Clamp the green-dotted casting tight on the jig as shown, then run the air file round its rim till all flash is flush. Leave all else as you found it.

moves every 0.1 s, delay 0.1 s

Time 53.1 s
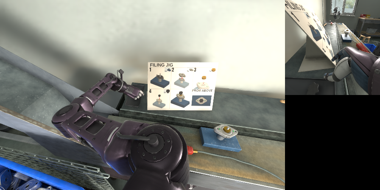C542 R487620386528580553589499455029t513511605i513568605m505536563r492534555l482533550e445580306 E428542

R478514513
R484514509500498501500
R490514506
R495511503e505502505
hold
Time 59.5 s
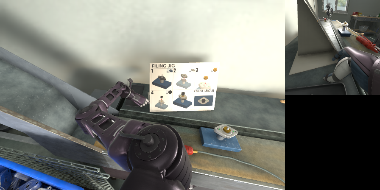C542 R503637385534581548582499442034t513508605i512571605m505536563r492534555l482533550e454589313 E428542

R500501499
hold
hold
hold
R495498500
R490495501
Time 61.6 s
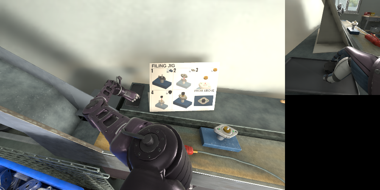C542 R486638398526581553590500457033t513508605i513571605m505536563r492534555l482533550e458587319 E428542

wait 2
Rt500505500i500495500
hold
Ri500495500
Rt500504500i500495500
Rt500504500i500495500
Rt500504500i500495500
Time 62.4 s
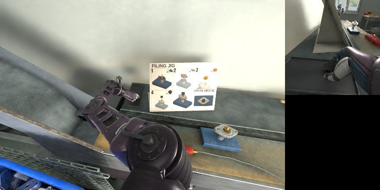C542 R486638398525581553590500457023t513514605i513563605m505536563r492534555l482533550e458587319 E428542

Rt500504500i500495500
Rt499500500i500499500
Rt500511498i501489498m500500499r500500499l500500499
Rt502522494i503478493m500500497r500500497l500500498
Rt503530490i504472489l501500498
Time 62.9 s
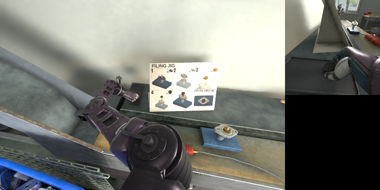C542 R486638398525581553590500457019t513517604i513560605m506536562r492534554l482533549e458587319 E428542

Rm500500497l501500498
R501496499t503530490i504471489m500500497r500500498l501501498
R501491499r500500498
R501484498m500500497r500500498l500500498
R501479496
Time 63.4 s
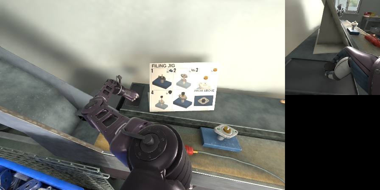C542 R487634398525581553590500457018t513517604i512559605m506536557r492534551l482533546e457586318 E428542

R503473493500501500500m500500497r500500498l500500498e487485494
R504467488500503500500e484481492
R509463479499505500500e480478487
R513463469498507501500m500501498r500501498l500501499e478477483
R520468460498509501500e477473480
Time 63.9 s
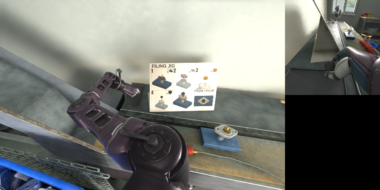C542 R490620390528582551588500452018t513517604i512559605m506537554r492534549l482534544e448577312 E428542

R526475454498510501500e481477482
R533482453498511501500e486485483
R539486456498510500500e492490490
R544489459499509500500t502530490r499501499l500501499e495492494
R546490461500508499500e498492499
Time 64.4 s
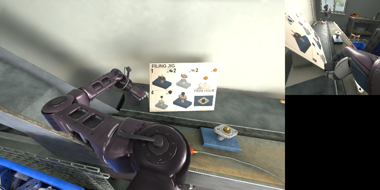C542 R509610367534583544578501438019t513517604i512559605m506537553r492535547l482535543e441568304 E428542

R548490462500508499500
R549491464500508499500
R551491466500507499500
R551492467500507499500e510491520
R550492467501507499500
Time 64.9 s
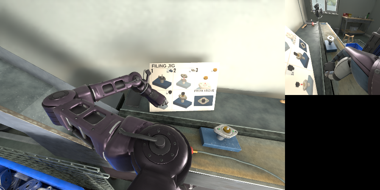C542 R534606351539583540571500429019t512517604i512559605m506537553r491536547l482535543e443565309 E428542

R550493467501506499500
R551493468501506499500e525488533
R551494469500506499500e532484537
R551495469501506499500
R551495469501506498500
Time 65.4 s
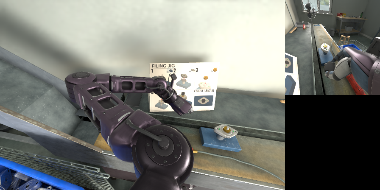C542 R556604337543582537564501423019t512517604i512559605m506537553r491536547l482535543e456557326 E428542

R551495468501506498500
R551496469501506498500
R548498470501505499500
R544500473500505499500
R536502477500504499500
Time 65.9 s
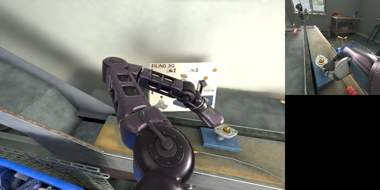C542 R580602323548581533556500417019t512517604i512559605m506537553r491536547l482535543e480555341 E428542

R528504482501503499500
R520506486501502499500
R514509490500502499500
R509509493
hold
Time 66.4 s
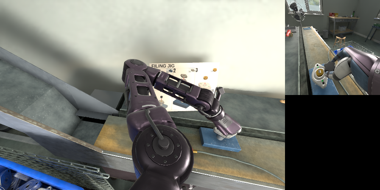C542 R591606317551580531553500415019t512517604i512559605m506537553r491536547l482535543e493559345 E428542

hold
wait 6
R499500499
R498500499
hold
hold
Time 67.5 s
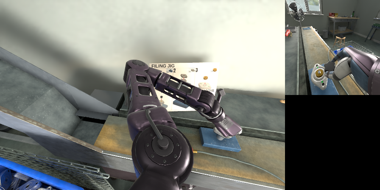C542 R591606317551580531553500415019t512517604i512559605m506537553r491536547l482535543e493559345 E428542

hold
R505500504500500501500
R512501509
R516502513499500502500
R515504512
R511505509499500501500
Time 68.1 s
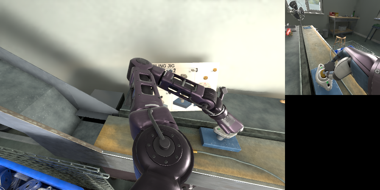C542 R596608321549582531553500415019t512517604i512559605m506537553r491536547l482535543e498557346 E428542

R507506506
R503505503
R501505501
R500504499
R500504499
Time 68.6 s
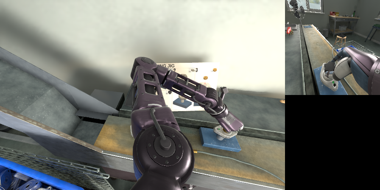C542 R598611323549582530553500415019t512517604i512559605m506537553r491536547l482535543e501557346 E428542

R500503499
hold
R500502500
R501502501
R501503501
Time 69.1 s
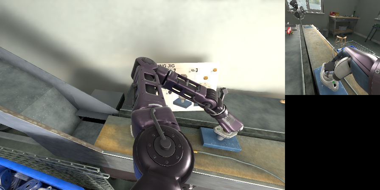C542 R599611324549582530553500415019t513517604i512559605m506537553r491536547l482535543e502557346 E428542

hold
R500504500500500501500
R499505499
R499506499
hold
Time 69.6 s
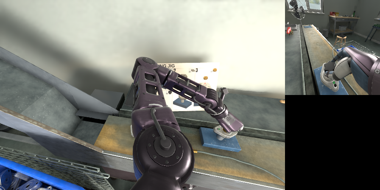C542 R599612323548582530553500415019t513517604i512559605m506537553r491536547l482535543e502557346 E428542

hold
Rt501530489r500501500
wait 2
R499502500500508501500e500499501
R498502501500516501500
R498502502500520500500
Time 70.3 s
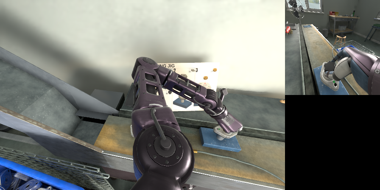C542 R599612324550582527547500412019t512517604i512559605m506537553r491536547l482535543e502557346 E428542

R498502501500521500500
R498501501500522500500
R499502501500523500500
R499501501500522500500
R499501500500522500500
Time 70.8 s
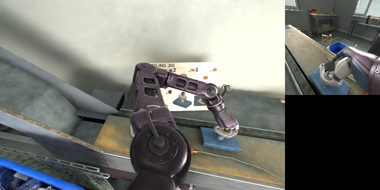C542 R599612324557582506510500401018t512518604i512560605m506537553r491536547l482535543e504565346 E428542

R499501501500522501500
R499501501500522501500
R499501501500522500500
R499501501500521500500
R499501500500514500500
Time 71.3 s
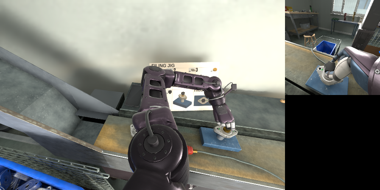C542 R598612324556582487477500403018t511518604i512559605m506537553r491536547l482535543e514566346 E428542

hold
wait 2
Rt501515497i502484496
Rt500501500i500499500
Rt500498500i500502500
Rt500496500i500504500
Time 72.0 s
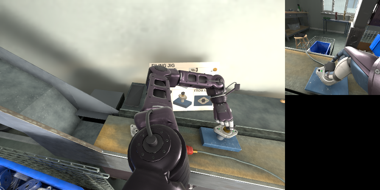C542 R598612324554582482469500405022t511515604i512561605m506537553r491536547l482535543e515565346 E428542

Rt500491500i500510500m500499502r500500501l500500501
Rt501488500i500513500m500500505r500497503l501498504
Rt501492500i500509500m500500506r500499504l500499503
Rt501497500i500503500m500500505r500499506l501498504
Rt501501500m500500505r500500505l500500503
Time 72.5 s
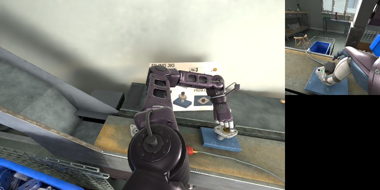C542 R598612324554582482469500405038t512505604i512573606m506537559r491535551l482534546e515565346 E428542

Rr500499504
R499499499500497502500l500500501
R499499499500491507500l500500501
R500499498500486510500r500500501
R500498498500484511500
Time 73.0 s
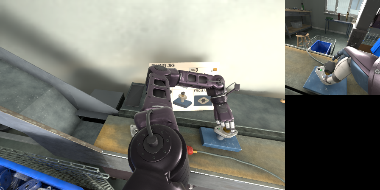C542 R598612324548587489482497402036t513506604i512573606m506537562r491534555l482533549e514565346 E428542

R501498498500483511500
R501498499500483511500
R501499499500484512500
R500498499500484512500
R501498498500484511500
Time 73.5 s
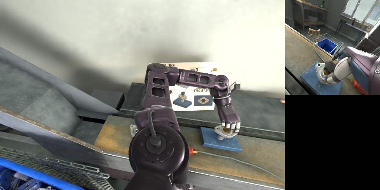C542 R599612324533595499508496400036t513506604i512573606m506537562r491534556l482534549e514562346 E428542

R501498498500484511500
R501499499500484511500
R501499499500484511500
R498499504500487509500
R495499511500493505500
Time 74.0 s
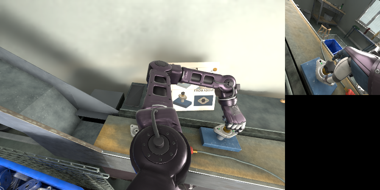C542 R598612325513599505535500406036t513506604i512573606m506537562r491534556l482534549e515560346 E428542

R490499514
R486499508
R483499505
R483499507i500491500
R488499512i501489500
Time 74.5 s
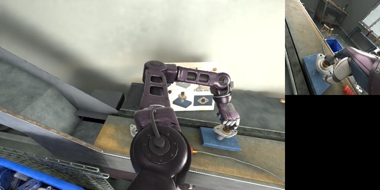C542 R593611329513599505536500407040t513506604i511580605m506537562r491534556l482534549e510561347 E428542

R494500515i502488500
R502500516i503488500
R510499515i504489501
R517499511
R520500504
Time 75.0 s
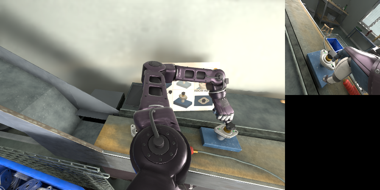C542 R595612336513599504536499407031t513506604i513563605m506537562r491534556l482534549e512561346 E428542

R518500497i502504501
R515500492i501507501
R509500487i500509501
R503499484i500509500
R496499483i499510500
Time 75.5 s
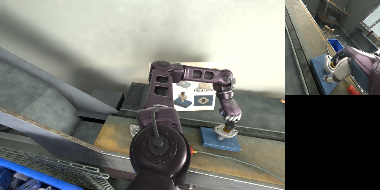C542 R600612332513599505536500407033t513506604i516566606m506537562r491534556l482534549e517560346 E428542

R489499484i497510499
R483499487i496508499
R479499493i495503499e483496502
R480500500i496498500e484497501
R483500506i497494500
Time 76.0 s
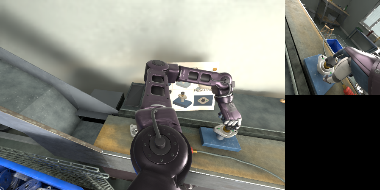C542 R594612329513599505536500407041t513506604i512581604m506537562r491534556l482534549e511560347 E428542

R488500508i499492500
Ri500490501
Ri501490501
Ri502490501
Ri502490501
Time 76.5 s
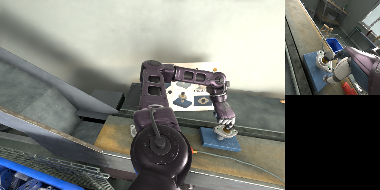C542 R591612330513599505536500407038t513506604i510576605m506537562r491534556l482534549e509560347 E428542

R499500501
R500500506i503492501
R502500512
R506500515
R512500513i504496500
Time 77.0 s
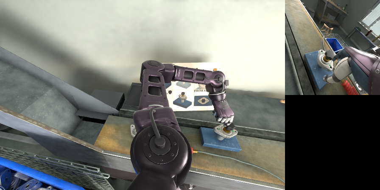C542 R593612334513599504535500406033t513506604i512565605m506537562r491534556l482534549e510560346 E428542

R517500508i504500500
R519500502i503504500
R517499495i501508500
R514499490i500510500
R508500485i500511500
